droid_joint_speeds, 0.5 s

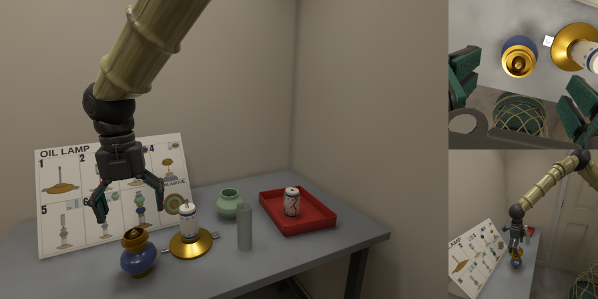R joints 127 -8 30 80 -25 -51 -133, 808 122 166, 1 0 -100, -10 -100 0, 104. Torso joints 560. Base. Camera 352 83 422, 88 -36 -30, -39 -92 -5

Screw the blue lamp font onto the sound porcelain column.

[-0.03, -0.02, 0.00, -0.01, -0.01, 0.02, 0.01, 0.07, 0.000, 0.000, 0.000, 0.000]
